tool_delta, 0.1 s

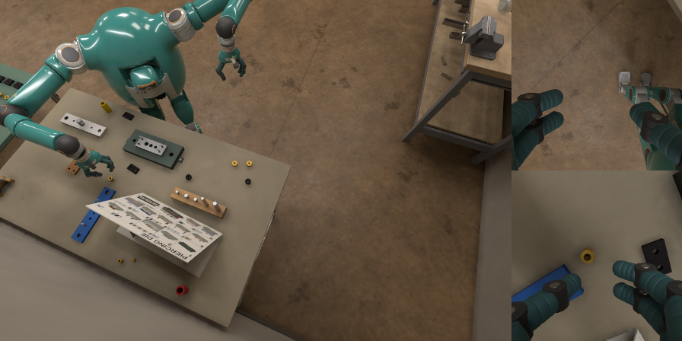R -689 1040 461, 0 100 1, 78 -1 62, 29, tips 0 -23 146, 12 23 147, -12 23 147. L -129 911 870, 0 100 -1, -92 -1 -38, 61, tips 0 40 145, 12 -39 146, -12 -39 146. Base. Camera 1983, -2 92 40, 100 2 0

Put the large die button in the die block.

R499491519500500502501t500499500i500500500m500500499 L500500500500500500501t500501500i500500500m500500500 B500500500
